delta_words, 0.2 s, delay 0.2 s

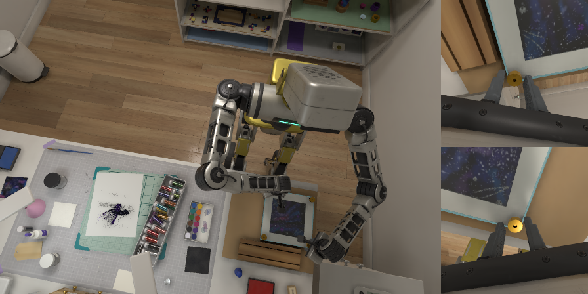R 236 1099 141, 0 100 0, -94 0 -34, 33. L 391 1099 -84, 0 100 0, 59 0 81, 33. Base. Camera 1145, 1 95 30, 100 -1 0

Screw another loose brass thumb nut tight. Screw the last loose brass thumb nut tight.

R right 0 ccw 47 L right 0 ccw 47
